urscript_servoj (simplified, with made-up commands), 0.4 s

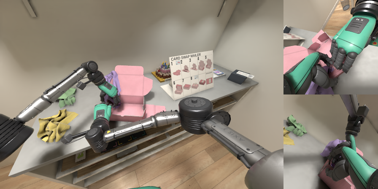R joints 77 2 -102 97 -3 -87 99, 489 160 68, 55 8 -83, 83 12 55, 27, tips 15 28 123, 21 72 125, 3 69 124, -12 66 121, -28 68 109. L joints 71 29 -54 73 82 -93 -67, 554 137 79, 6 24 -97, 22 94 25, 47, tips 15 -15 125, 23 -77 125, 6 -78 125, -10 -40 66, -21 -39 59. Torso joints 230. Base. Head -6 33. Camera 148 -9 489, 75 -8 -66, -10 -99 1
right: servoj([1.3503, 0.0433, -1.7816, 1.6952, -0.0529, -1.5209, 1.7285])
right: rq_move(183)
right: set_thumb([0.015, 0.028, 0.123])
right: set_index([0.021, 0.072, 0.125])
right: set_middle([0.003, 0.069, 0.124])
right: set_ring([-0.012, 0.066, 0.121])
right: set_little([-0.028, 0.068, 0.109])
left: servoj([1.2361, 0.5090, -0.9509, 1.2789, 1.4224, -1.6257, -1.1671])
left: rq_move(129)
left: set_thumb([0.015, -0.015, 0.125])
left: set_index([0.023, -0.077, 0.125])
left: set_middle([0.006, -0.078, 0.125])
left: set_ring([-0.010, -0.040, 0.066])
left: set_little([-0.021, -0.039, 0.059])
set_torso([0.230])
set_base([0.000, 0.000, 0.0000])
set_head([-0.1017, 0.5789])

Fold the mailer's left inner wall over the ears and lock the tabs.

right: servoj([1.3459, 0.0443, -1.7825, 1.6828, -0.0433, -1.5090, 1.7272])
right: rq_move(190)
right: set_thumb([0.015, 0.030, 0.123])
right: set_index([0.020, 0.067, 0.125])
right: set_middle([0.004, 0.070, 0.125])
left: servoj([1.2335, 0.4742, -1.0201, 1.2784, 1.3210, -1.6057, -1.1292])
left: set_thumb([0.015, -0.016, 0.124])
left: set_index([0.023, -0.078, 0.125])
set_base([0.000, 0.000, -0.0001])
set_head([-0.0993, 0.5791])
